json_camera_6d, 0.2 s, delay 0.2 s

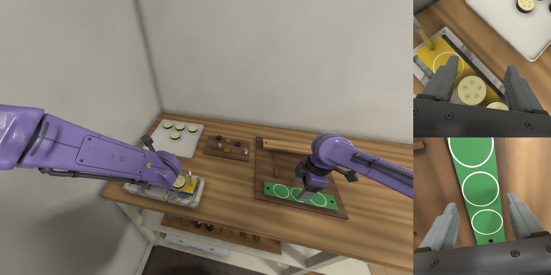R 338 183 568, 1 73 68, -24 66 -71, 66. L -166 94 570, -29 8 95, 91 -28 30, 64. Base. Head -3 43. Camera 1447, 0 -73 -68
{"right": {"position": [0.338, 0.183, 0.568], "rotation": [0.971, 0.157, -0.179, -0.239, 0.664, -0.709], "gripper": 0.066}, "left": {"position": [-0.166, 0.094, 0.570], "rotation": [-0.290, -0.957, -0.010, 0.911, -0.279, 0.304], "gripper": 0.064}, "base": [0.000, 0.000, 0.000], "head": [-0.052, 0.749]}

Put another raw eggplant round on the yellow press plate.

{"right": {"position": [0.338, 0.183, 0.569], "rotation": [0.971, 0.157, -0.180, -0.239, 0.663, -0.710], "gripper": 0.066}, "left": {"position": [-0.168, 0.030, 0.672], "rotation": [-0.225, -0.974, 0.009, 0.947, -0.216, 0.237], "gripper": 0.064}, "base": [0.000, 0.000, 0.000], "head": [-0.052, 0.749]}
